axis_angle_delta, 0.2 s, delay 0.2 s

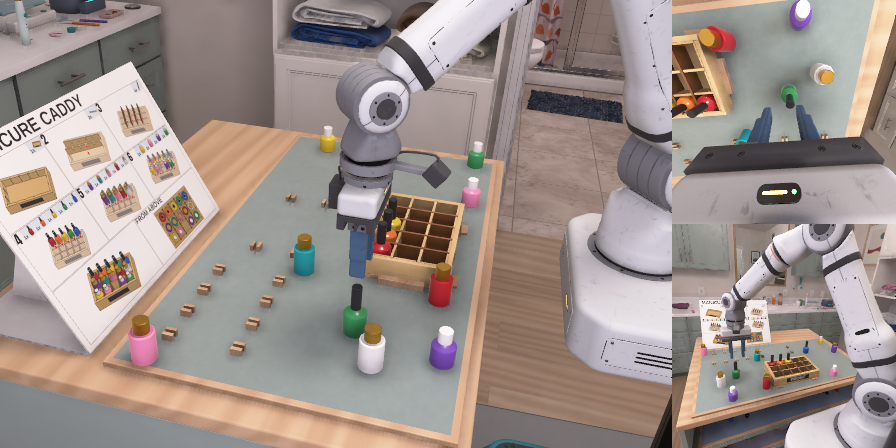R 470 296 124, 0 -1 -100, 1 100 -1, 35. Base. Camera 336 1026 601, 20 -84 -50, -97 -25 4

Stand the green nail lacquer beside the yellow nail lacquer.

position: 0.1 0.9 -0.7; rotation: 1.00 0.05 -0.05 0.5
base: 0.0 0.0 0.0
